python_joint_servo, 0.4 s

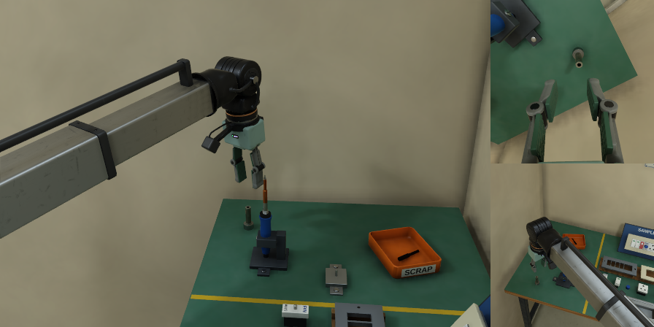R joints 34 96 211 212 0 -90 1, 799 -501 933, 8 -6 -99, 56 83 -1, 36. Torso joints 573. Camera -247 -640 1459, 90 13 -42, 13 -99 -3
arm.servo_j([0.587, 1.680, 0.211, 0.212, -0.007, -1.575, 0.012])
arm.gripper.move(0.036)
torso.move(0.573)

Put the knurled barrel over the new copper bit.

arm.servo_j([0.576, 1.624, 0.225, 0.225, -0.002, -1.626, 0.002])
